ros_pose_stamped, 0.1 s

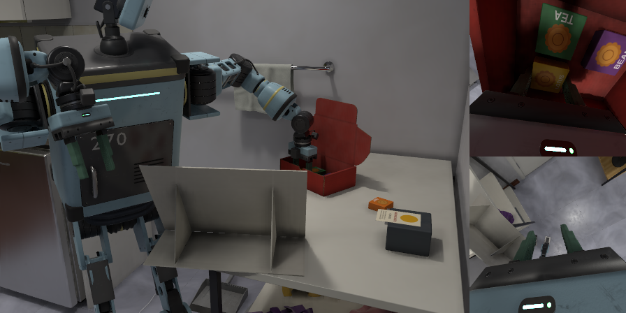R 370 -150 340, 32 10 -94, 32 -95 1, 51. L -1 687 25, -1 3 -100, 100 6 -1, 57. Base. Camera 1226 -331 641, -82 48 -32, 51 86 -3
right_pose: {position: {x: 0.3696, y: -0.1495, z: 0.3395}, orientation: {x: -0.972, y: -0.162, z: -0.170, w: 0.021}}
right_gripper: {position: 0.0507}
left_pose: {position: {x: -0.0011, y: 0.6871, z: 0.0255}, orientation: {x: -0.685, y: -0.729, z: -0.008, w: 0.016}}
left_gripper: {position: 0.0573}
base: {forward: 0.0000, left: 0.0000, turn_left: 0.000}

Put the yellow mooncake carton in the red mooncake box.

right_pose: {position: {x: 0.3697, y: -0.1495, z: 0.3393}, orientation: {x: -0.972, y: -0.161, z: -0.169, w: 0.022}}
left_pose: {position: {x: -0.0017, y: 0.6982, z: 0.0225}, orientation: {x: -0.685, y: -0.729, z: -0.008, w: 0.017}}
left_gripper: {position: 0.0703}
